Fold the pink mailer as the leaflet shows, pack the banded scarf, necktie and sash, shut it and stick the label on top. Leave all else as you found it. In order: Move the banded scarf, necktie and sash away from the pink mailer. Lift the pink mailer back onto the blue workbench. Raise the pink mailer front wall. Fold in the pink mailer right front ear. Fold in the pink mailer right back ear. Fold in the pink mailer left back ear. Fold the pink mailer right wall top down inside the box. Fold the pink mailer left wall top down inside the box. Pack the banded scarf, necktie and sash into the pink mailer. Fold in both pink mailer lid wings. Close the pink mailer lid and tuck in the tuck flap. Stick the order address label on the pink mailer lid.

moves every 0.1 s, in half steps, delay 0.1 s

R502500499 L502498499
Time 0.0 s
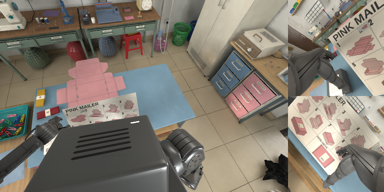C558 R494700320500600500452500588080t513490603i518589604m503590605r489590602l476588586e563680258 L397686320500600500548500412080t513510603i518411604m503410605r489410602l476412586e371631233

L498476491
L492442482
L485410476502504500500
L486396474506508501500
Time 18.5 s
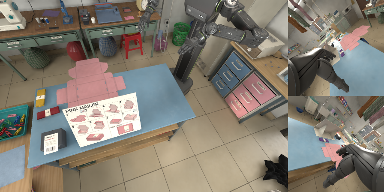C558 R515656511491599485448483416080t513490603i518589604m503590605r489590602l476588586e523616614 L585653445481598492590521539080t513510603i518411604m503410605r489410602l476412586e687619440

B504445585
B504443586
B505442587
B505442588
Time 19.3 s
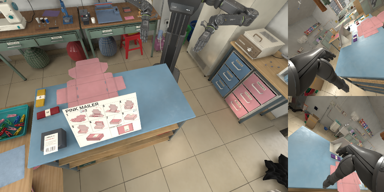C558 R518656482499599483495483402080t513490603i518589604m503590605r489590602l476588586e475616576 L611653457487598484560521577080t513510603i518411604m503410605r489410602l476412586e703619502

B504446581
B504448579
B504451575
B503454570
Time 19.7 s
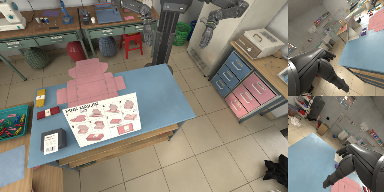C558 R524656470504598483518483403080t513490603i518589604m503590605r489590602l476588586e460616550 L620653467491598481540521589080t513510603i518411604m503410605r489410602l476412586e699619533

B503457565
B502461560
B502464555
B502468549
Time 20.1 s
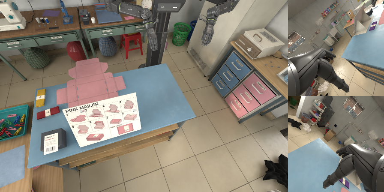C558 R530656461507599484535483408080t513490603i518589604m503590605r489590602l476588586e453616527 L625653476495598480523521595080t513510603i518411604m503410605r489410602l476412586e691619556

B502472543
B501477536
B500481529
B500485521
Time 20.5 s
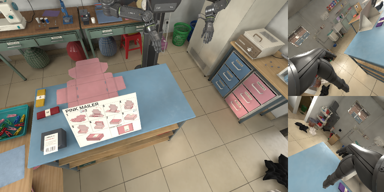C558 R536656456508599485546483413080t513490603i518589604m503590605r489590602l476588586e450616512 L628653482497598480512521597080t513510603i518411604m503410605r489410602l476412586e683619571

B500490514
B500495507
B500496502
B501492500
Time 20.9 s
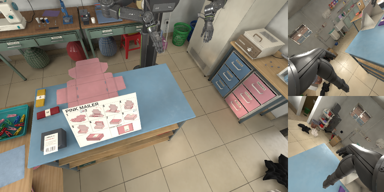C558 R537656455509598485549483415080t513490603i518589604m503590605r489590602l476588586e449616506 L628653485498598479508521598080t513510603i518411604m503410605r489410602l476412586e679619576

B502483500
B502474500
B503466501
B504459501
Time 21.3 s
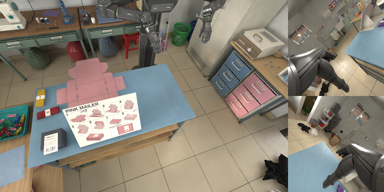C558 R531656452509599485549483415080t513490603i518589604m503590605r489590602l476588586e444616504 L622654482498598479508521598080t513510603i518411604m503410605r489410602l476412586e673619573

B504452501
B504446500
B505441500
B506437501
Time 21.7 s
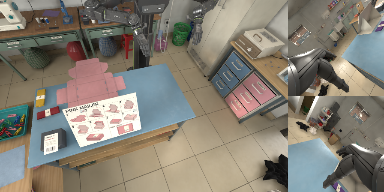C558 R508656444509599485549483415080t513490603i518589604m503590605r489590602l476588586e420616495 L600653474498598479508521598080t513510603i518411604m503410605r489410602l476412586e649619565

B506434501
B506432501
B506431501
B506431501
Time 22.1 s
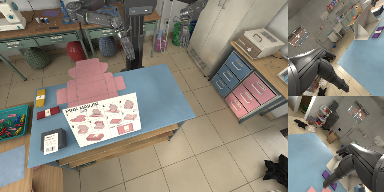C558 R482656434509599485550483415080t513490603i518589604m503590605r489590602l476588586e394616485 L573653464498598480508521598080t513510603i518411604m503410605r489410602l476412586e623619556

B506432501
B506435501
B506439501
B505443500
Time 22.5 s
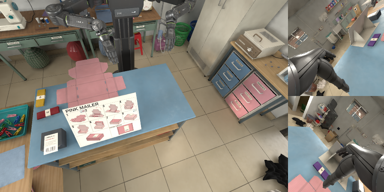C558 R459656425509598485550483415080t513490603i518589604m503590605r489590602l476588586e374616477 L550653456498598480507521598080t513510603i518411604m503410605r489410602l476412586e603619549

B505448500
B504454501
B503461501
B502469500
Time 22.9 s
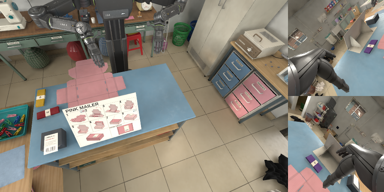C558 R439656418509598485550483415080t513490603i518589604m503590605r489590602l476588586e354616469 L530653449498598480507520598080t513510603i518411604m503410605r489410602l476412586e582619541

B502477500
B502486500
hold
hold
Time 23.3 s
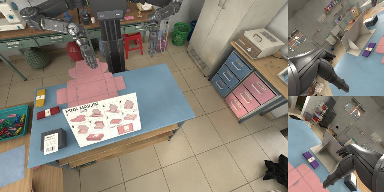C558 R431656415509598485550483415080t513490603i518589604m503590605r489590602l476588586e344616465 L522653445499598480507520598080t513510603i518411604m503410605r489410602l476412586e572619537

hold
hold
hold
hold
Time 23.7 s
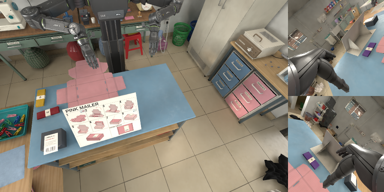C558 R432656415509599485550483415080t513490603i518589604m503590605r489590602l476588586e344616465 L524653446498598479507521598080t513510603i518411604m503410605r489410602l476412586e573619537

hold
hold
hold
hold
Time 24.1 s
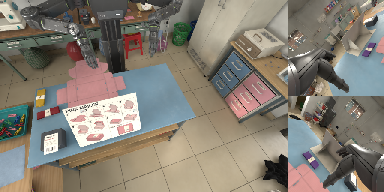C558 R432656415509599485550483415080t513490603i518589604m503590605r489590602l476588586e344616465 L523653446498598480507521598080t513510603i518411604m503410605r489410602l476412586e573619537

R500506502e502508499 L500506502e500510498
R498522501e502524499 L498522501e499524498
R498540501e502538499 L498540501e499536498
R500552502e502546499 L500552502e500546498
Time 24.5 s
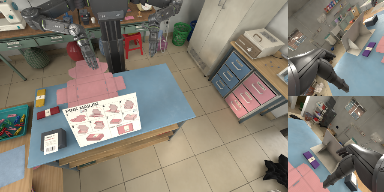C558 R432659415509598485550483415080t513490603i518589604m503590605r489590602l476588586e344619465 L523657446498598479507521598080t513510603i518411604m503410605r489410602l476412586e572622537

R500556502e502552499 L500556502e500552498
R500554502e502556499 L500554502e500556498
R499554504e500556498 L499554504e500556498
R499556504e502558499 L499556504e500558498
